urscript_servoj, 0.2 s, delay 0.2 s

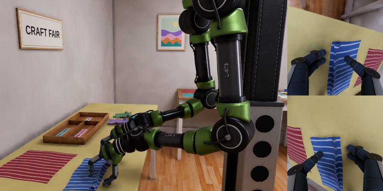R joints -22 -19 99 -56 -25 -117, 474 -127 839, 45 0 -89, -89 0 -45, 61, tips 0 -40 146, 12 38 147, -12 38 147. L joints -31 -16 96 -61 -33 -110, 473 81 838, 45 0 -89, 89 -1 45, 46, tips 0 32 145, 12 -31 147, -12 -31 147. Torso joints 728. Base. Camera 247 924 1326, 6 -98 -18, -100 -6 1
servoj([-0.3909, -0.3244, 1.7208, -0.9820, -0.4374, -2.0473]) # right
rq_move(132) # right
set_thumb([0.000, -0.040, 0.146]) # right
set_index([0.012, 0.038, 0.147]) # right
set_middle([-0.012, 0.038, 0.147]) # right
servoj([-0.5473, -0.2719, 1.6795, -1.0699, -0.5702, -1.9156]) # left
rq_move(163) # left
set_thumb([0.000, 0.032, 0.145]) # left
set_index([0.012, -0.031, 0.147]) # left
set_middle([-0.012, -0.031, 0.147]) # left
set_torso([0.728])
set_base([0.000, 0.000, 0.0000])

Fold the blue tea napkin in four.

servoj([-0.4121, -0.3605, 1.7853, -0.9545, -0.4712, -2.0737]) # right
rq_move(130) # right
set_index([0.012, 0.039, 0.147]) # right
set_middle([-0.012, 0.039, 0.147]) # right
servoj([-0.5730, -0.3061, 1.7451, -1.0441, -0.6072, -1.9417]) # left
rq_move(161) # left
set_middle([-0.012, -0.031, 0.146]) # left
